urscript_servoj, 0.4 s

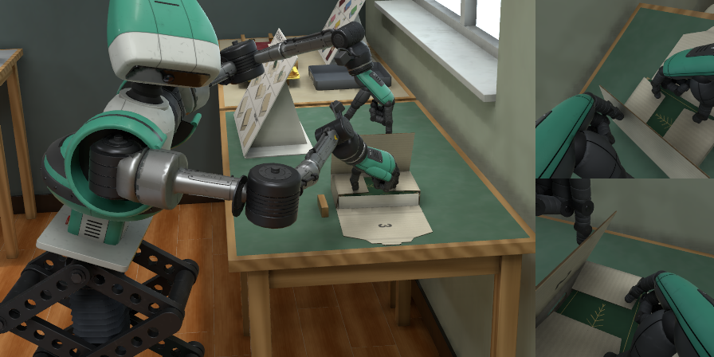R joints 100 14 -84 91 52 -57 87, 582 169 49, -7 50 -86, 99 12 0, 47, tips 14 4 124, 15 89 125, 6 44 74, -10 40 66, -21 39 60. L joints 120 60 -84 98 90 -86 23, 571 257 152, -25 6 -97, -93 25 26, 67, tips 15 12 123, 15 -97 126, 6 -44 74, -10 -40 66, -22 -39 60. Torso joints 114. Base. Camera 500 -1733 760, -8 94 -34, 100 7 -4
servoj([1.7388, 0.2516, -1.4729, 1.5878, 0.9154, -0.9886, 1.5250]) # right
rq_move(129) # right
set_thumb([0.014, 0.004, 0.124]) # right
set_index([0.015, 0.089, 0.125]) # right
set_middle([0.006, 0.044, 0.074]) # right
set_ring([-0.010, 0.040, 0.066]) # right
set_little([-0.021, 0.039, 0.060]) # right
servoj([2.1002, 1.0524, -1.4612, 1.7052, 1.5694, -1.4946, 0.4082]) # left
rq_move(76) # left
set_thumb([0.015, 0.012, 0.123]) # left
set_index([0.015, -0.097, 0.126]) # left
set_middle([0.006, -0.044, 0.074]) # left
set_ring([-0.010, -0.040, 0.066]) # left
set_little([-0.022, -0.039, 0.060]) # left
set_torso([0.114])
set_base([0.000, 0.000, 0.0000])

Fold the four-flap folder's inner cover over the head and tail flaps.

servoj([1.7359, 0.2504, -1.4761, 1.5865, 0.9085, -0.9865, 1.5286]) # right
rq_move(131) # right
set_thumb([0.012, 0.005, 0.124]) # right
set_index([0.014, 0.090, 0.125]) # right
set_middle([0.007, 0.044, 0.075]) # right
set_ring([-0.010, 0.040, 0.067]) # right
servoj([1.9740, 1.1438, -1.4472, 1.6401, 1.6612, -1.2977, -0.0560]) # left
rq_move(77) # left
set_index([0.016, -0.097, 0.126]) # left
set_little([-0.022, -0.039, 0.059]) # left
